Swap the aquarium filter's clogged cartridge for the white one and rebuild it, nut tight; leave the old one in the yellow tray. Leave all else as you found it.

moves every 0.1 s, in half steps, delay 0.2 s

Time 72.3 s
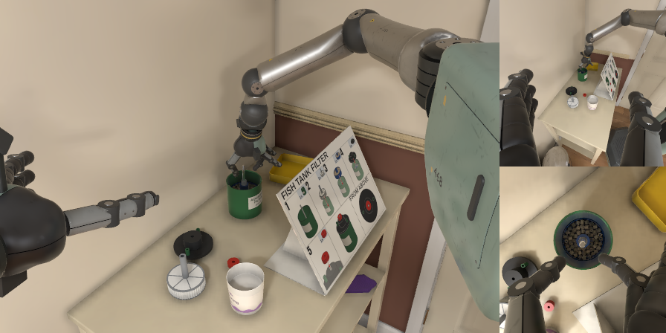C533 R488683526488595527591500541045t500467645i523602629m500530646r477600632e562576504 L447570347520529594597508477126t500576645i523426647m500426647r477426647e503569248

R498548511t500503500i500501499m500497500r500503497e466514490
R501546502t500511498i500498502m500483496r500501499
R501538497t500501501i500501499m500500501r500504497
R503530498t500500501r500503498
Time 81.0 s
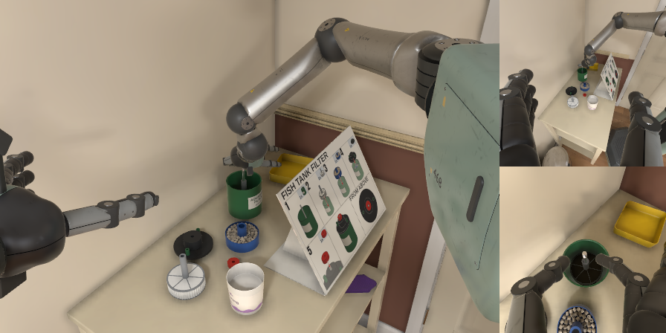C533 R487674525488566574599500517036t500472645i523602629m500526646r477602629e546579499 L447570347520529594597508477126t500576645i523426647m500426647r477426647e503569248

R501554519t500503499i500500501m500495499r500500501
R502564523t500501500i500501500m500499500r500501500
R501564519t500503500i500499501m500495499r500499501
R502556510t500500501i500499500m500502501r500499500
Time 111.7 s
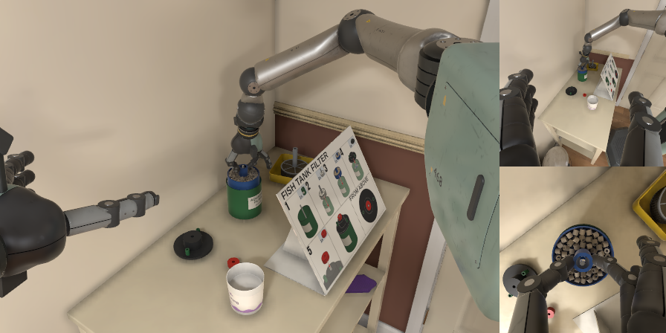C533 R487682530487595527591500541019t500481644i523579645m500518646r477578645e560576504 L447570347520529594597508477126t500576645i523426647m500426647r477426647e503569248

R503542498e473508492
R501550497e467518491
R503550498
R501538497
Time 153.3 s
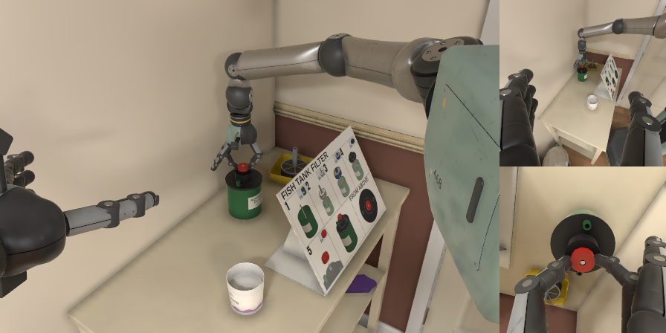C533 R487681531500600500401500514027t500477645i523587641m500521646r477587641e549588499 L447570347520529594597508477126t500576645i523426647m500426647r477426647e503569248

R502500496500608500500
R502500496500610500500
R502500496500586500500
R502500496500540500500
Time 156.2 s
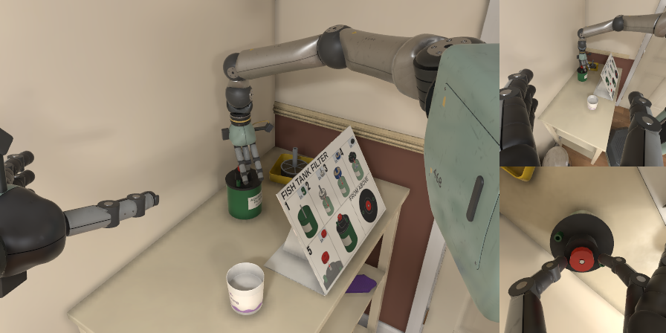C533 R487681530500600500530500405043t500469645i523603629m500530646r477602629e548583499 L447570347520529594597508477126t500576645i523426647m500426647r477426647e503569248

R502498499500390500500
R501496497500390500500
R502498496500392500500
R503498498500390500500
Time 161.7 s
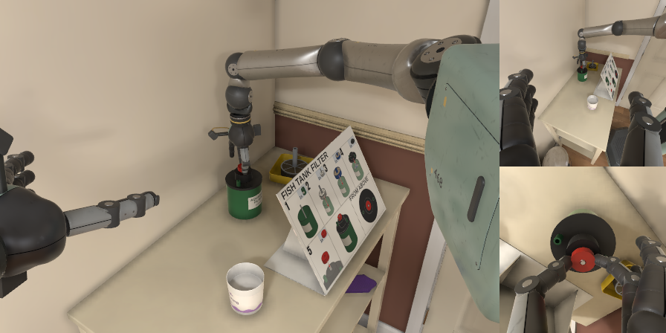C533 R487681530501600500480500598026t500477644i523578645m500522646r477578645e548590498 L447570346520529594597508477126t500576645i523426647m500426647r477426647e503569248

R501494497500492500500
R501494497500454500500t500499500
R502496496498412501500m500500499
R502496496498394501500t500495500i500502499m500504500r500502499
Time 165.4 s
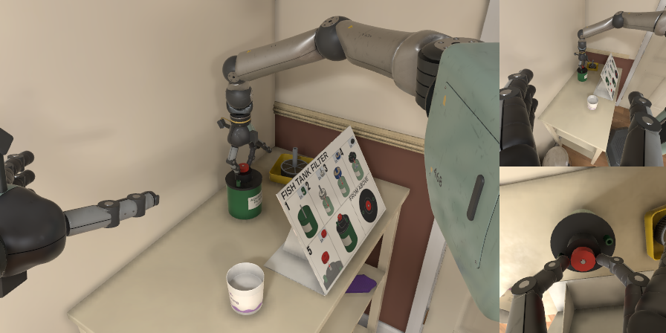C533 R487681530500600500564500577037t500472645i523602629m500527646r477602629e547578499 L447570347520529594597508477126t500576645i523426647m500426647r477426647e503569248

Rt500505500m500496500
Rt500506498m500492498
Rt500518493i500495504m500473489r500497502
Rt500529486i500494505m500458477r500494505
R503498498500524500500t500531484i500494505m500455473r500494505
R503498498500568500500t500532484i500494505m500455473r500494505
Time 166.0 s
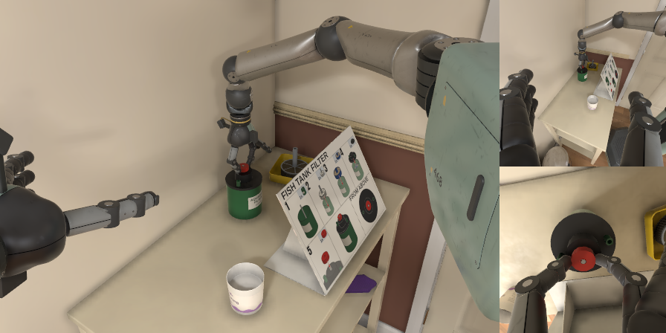C533 R487681530500600500564500577028t500477645i523602630m500523646r477602630e547578499 L447570347520529594597508477126t500576645i523426647m500426647r477426647e503569248

R503498498500600500500i500494505r500494505
R503498498501608502500i500493505r500493505
R503500498501608502500i500493504r500493505
R503500498500610500500i500493504r500495503
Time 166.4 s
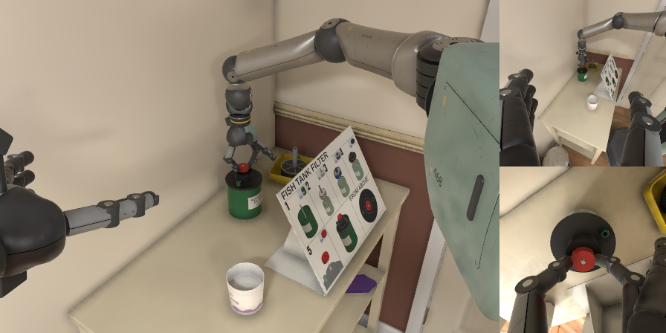C533 R486681530500600500591500542026t500478644i523595636m500522646r477595636e547579499 L447570347520529594597508477126t500576645i523426647m500426647r477426647e504569247

R503502498500608500500i500493504r500495503
R505502497502608499500i500493504
R505502497502612499500i500493504r500496502
R505502497500610500500
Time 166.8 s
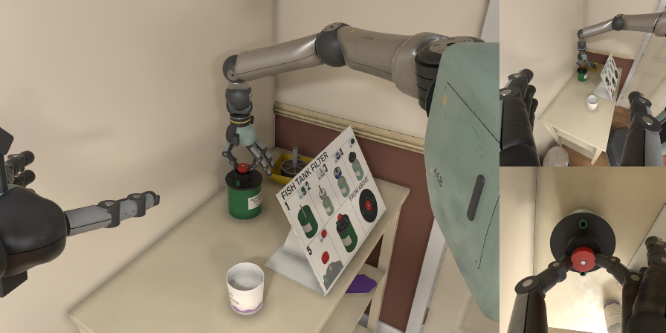C533 R486682530500600500593500463026t500478644i523586641m500522646r477588641e547582499 L447570347520529594597508477126t500576645i523426647m500426647r477426647e504569247

R505502497501610502500i500497501r500497502e497506499
R505502497501608502500r500496502
R504502495500610500500
R504502495500608500500i500499500r500499500
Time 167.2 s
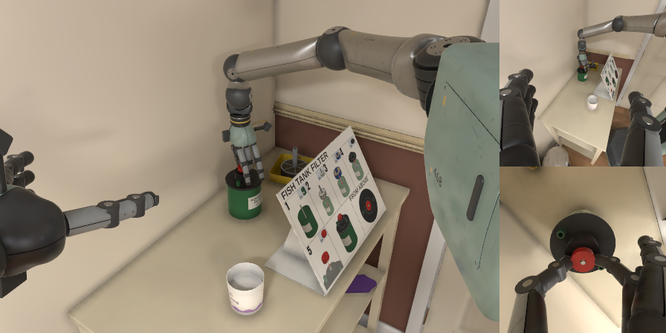C533 R486682531500600500535500406026t500478644i523580645m500521645r477584643e548583499 L447570347520529594597508477126t500576645i523426647m500426647r477426647e503569248

R504502495502610499500r500499500
R504502495502610499500r500498500
R503502493500610500500
R503502493500610500500r500497501
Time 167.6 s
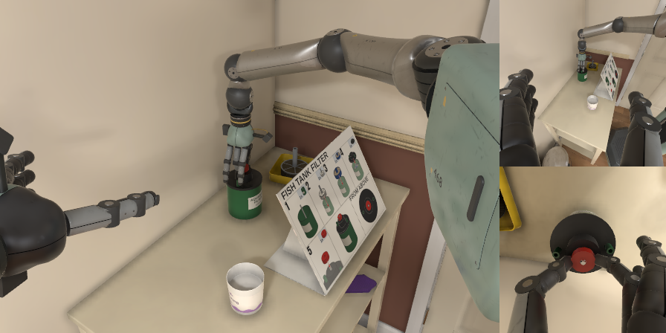C533 R486682531500600500455500411026t500478644i523578645m500522645r477581644e548585499 L447570347520529594597508477126t500576645i523426647m500426647r477426647e503569248

R503502493500608500500
R503502493500608500500
R501502494500610500500
R501502494502610499500e493506493
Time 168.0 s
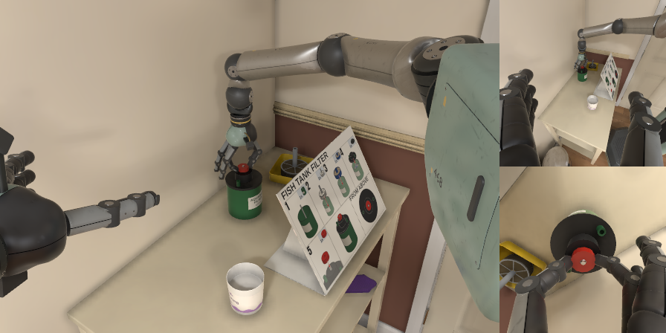C533 R487682531500600500404500473026t500478644i523578645m500522645r477578645e549588499 L447570347520529594597508477126t500576645i523426647m500426647r477426647e503569248

R501502494502584499500
R499502496500542500500
hold
hold
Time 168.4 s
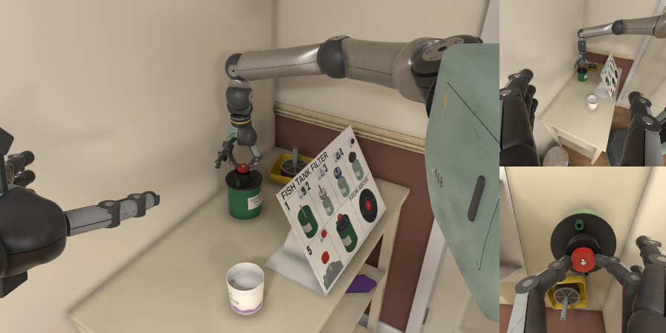C533 R487682530500600500412500547026t500478644i523578645m500522645r477577645e548589498 L447570346520529594597508477126t500576645i523426647m500426647r477426647e503569248

R501502497501526502500
R501502497501550502500
R501502497500536500500
hold
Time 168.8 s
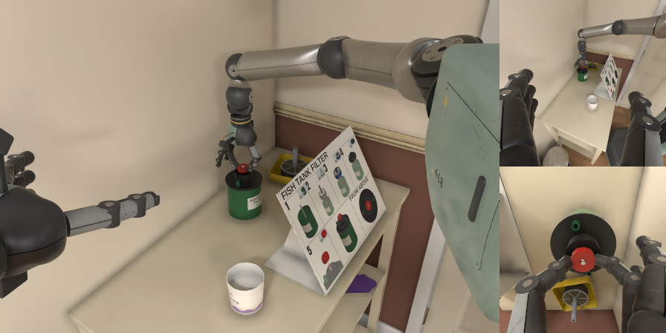C533 R487682530500600500418500557026t500478644i523578645m500521645r477577645e549589498 L447570346520529594597508477126t500576645i523426647m500426647r477426647e503569248

hold
R499502498500528500500
R500502500500552500500
R502502499500538500500
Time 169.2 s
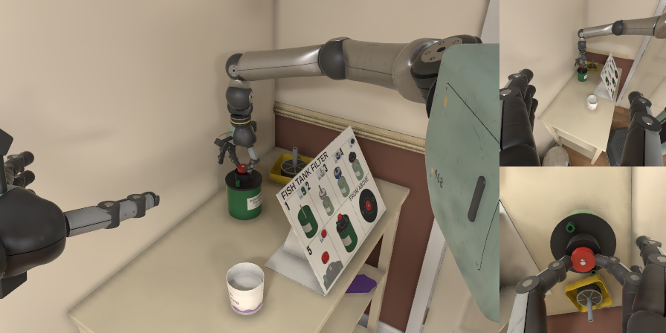C533 R487682530500600500428500569026t500478644i523578645m500521645r477577645e549589498 L447570346520529594597508477126t500576645i523426647m500426647r477426647e503569248

hold
R502500499500504500500
hold
hold
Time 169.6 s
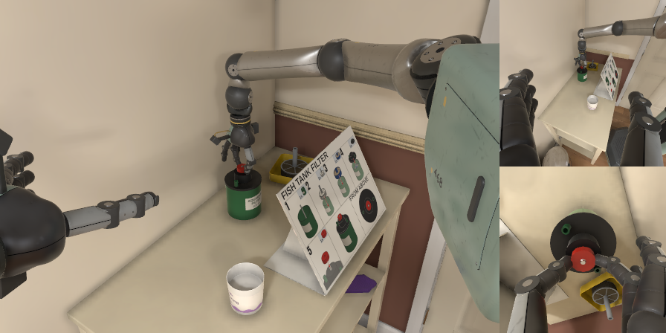C533 R487682530500600500447500585025t500478644i523578645m500522645r477577645e549590498 L447570346520529594597508477126t500576645i523426647m500426647r477426647e503569248

R503502498500518500500
R503502498501532502500
R503500498500524500500
R502500499500510500500
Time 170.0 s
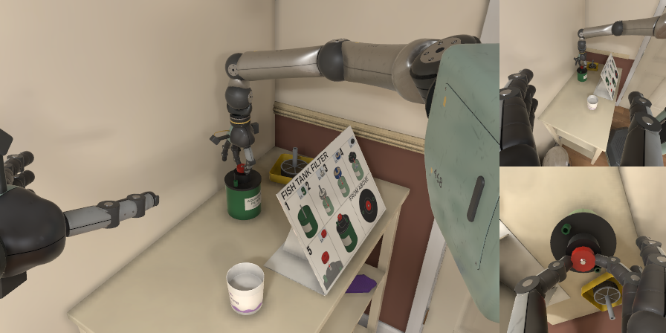C533 R486682530500600500452500587026t500478644i523578645m500522645r477577645e548590498 L447570346520529594597508477126t500576645i523426647m500426647r477426647e503569248

hold
hold
hold
R503502498500522500500
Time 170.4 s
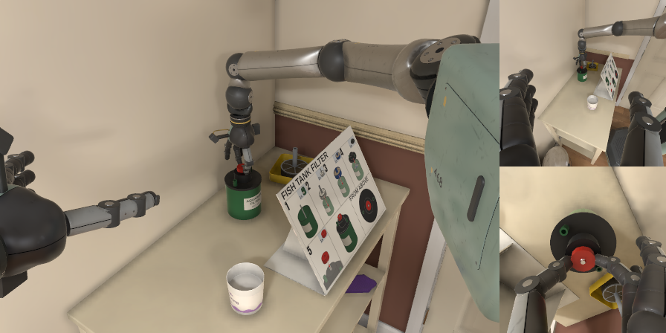C533 R487682530500600500461500592025t500478644i523578645m500522645r477577645e549591498 L447570347520529594597508477126t500576645i523426647m500426647r477426647e503569248

R503502498500538500500
R503500498500528500500
hold
hold
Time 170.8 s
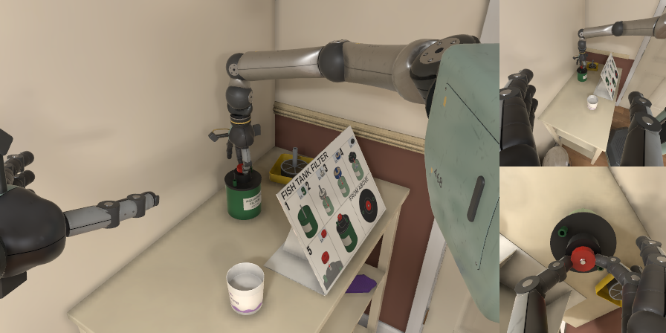C533 R487682530500600500473500596026t500478644i523578645m500522645r477577645e549591498 L447570346520529594597508477126t500576645i523426647m500426647r477426647e503569248

R502498499t500524489m500464482
R502496499t500509497m500487496
Rt500499500m500500501
hold
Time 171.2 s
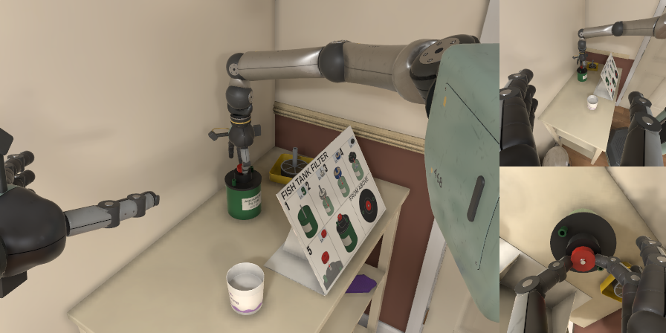C533 R487682530500600500478500597026t500478644i523578645m500522645r477577645e549591498 L447570347520529594597508477126t500576645i523426647m500426647r477426647e503569248

Rm500501500
R502494496500498500500t500500499
R502478496500490500500t500497500i500502499m500502499r500502499
R502458496500480500500t500492500i500509495m500506499r500509495
R505446494500472500500t500488501i500514493m500511500r500514492e506470508
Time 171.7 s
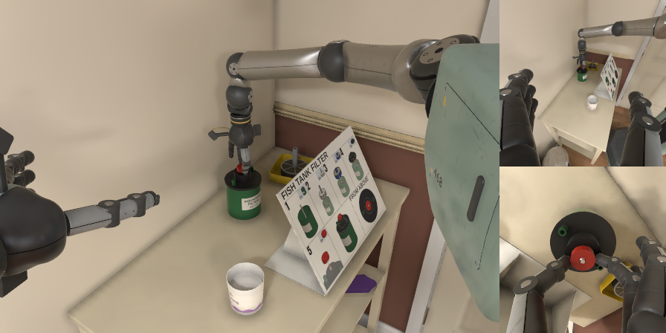C533 R487682530500600500478500598030t500476644i523578645m500524647r477577645e549591498 L447570347520529594597508477126t500576645i523426647m500426647r477426647e503569248

R511444488503468501500t500487501i500518489m500513501r500518489e519462514
R518454480510474508500t500487501i500514491m500513501r500515491
R523464474516482513500t500487500i500511492m500512500r500509494
R532470466521484517500t500487500i500507494m500512500r500506495
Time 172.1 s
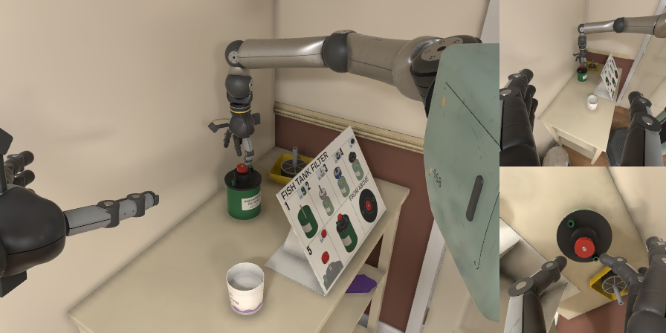C533 R487672529500600501459499591049t500467645i523590638m500533646r477589638e553585501 L447570347520529594597508477126t500576645i523426647m500426647r477426647e503569248

R534474457524486517500t500487500m500512500r500504496
R537476452525486519500t500489500i500501499m500509500r500504497
R535476452525486519500m500506500
R531478457523488516500i500502498r500501499
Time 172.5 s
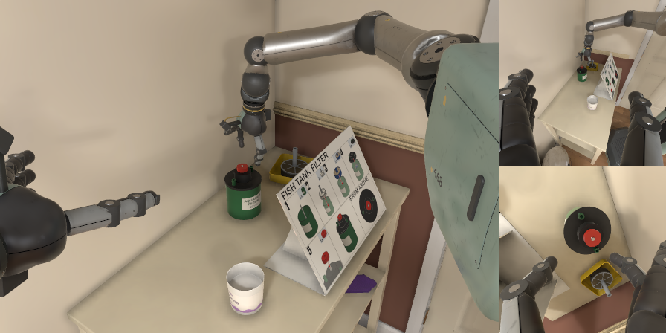C533 R493665524488598516449480584077t500453645i523600631m500547647r477600631e572576506 L447570347520529594597508477126t500576645i523426647m500426647r477426647e503569248

R527484465518490512500i500504496
R518490480510494508500
Ri500503498
R503498498500498500500
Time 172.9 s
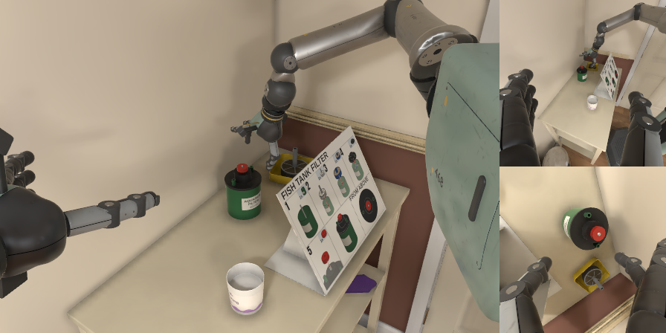C533 R499661515475591532445459573089t500446645i523599632m500553647r477602630e585567506 L447570346520529594597508477126t500576645i523426647m500426647r477426647e503569248

Ri500504496
Ri500502498
hold
hold
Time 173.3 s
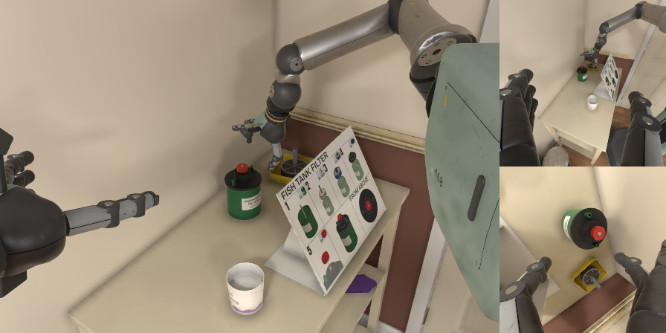C533 R500660514473591533445458572089t500446645i523601631m500553647r477602629e586566506 L447570347520529594597508477126t500576645i523426647m500426647r477426647e503569248

R502498499
hold
hold
hold
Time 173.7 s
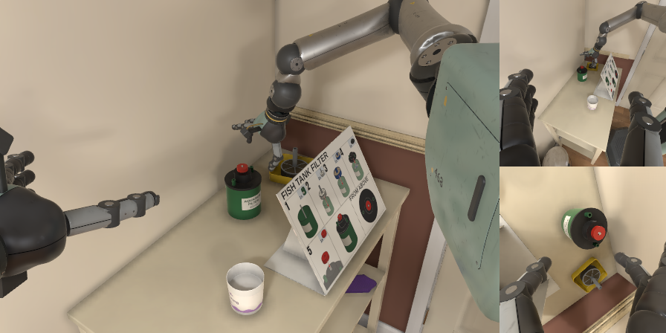C533 R500660515473591533445458572089t500446645i523603629m500553647r477602629e586566506 L447570347520529594597508477126t500576645i523426647m500426647r477426647e503569248

hold
hold
hold
hold
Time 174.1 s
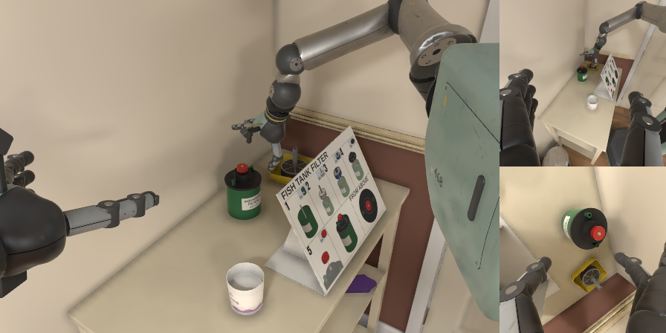C533 R500660515473591533445458572089t500446645i523603629m500553647r477602629e586566506 L447570347520529594597508477126t500576645i523426647m500426647r477426647e503569248

hold
hold
hold
hold
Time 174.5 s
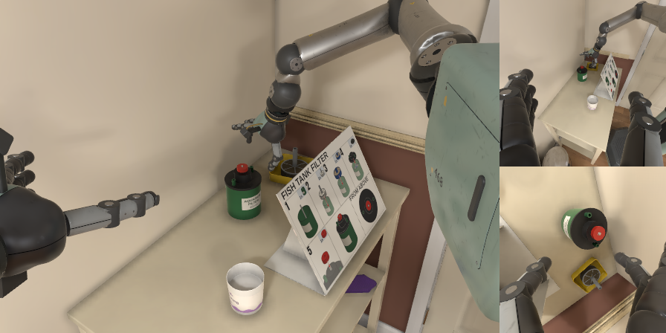C533 R500660515473591533445458572089t500446645i523603629m500553647r477602629e586566506 L447570347520529594597508477126t500576645i523426647m500426647r477426647e503569248

done
